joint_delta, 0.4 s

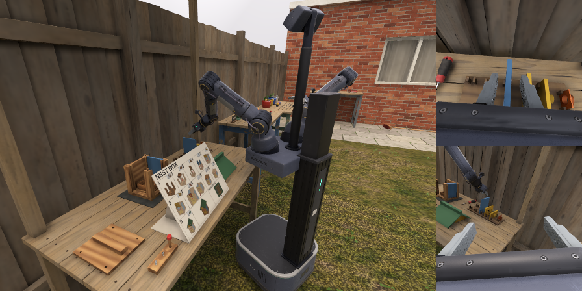R joints -38 -33 -97 111 35 87 35, 257 -392 404, 63 77 -7, 74 -58 35, 110. L joints 27 43 26 110 49 -47 119, 591 310 210, 71 32 -63, 41 -91 0, 35. Torso joints 581. Base. Camera -634 1041 641, 73 -58 -35, -62 -78 0

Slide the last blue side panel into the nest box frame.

L510562487458448499521500 B500500500
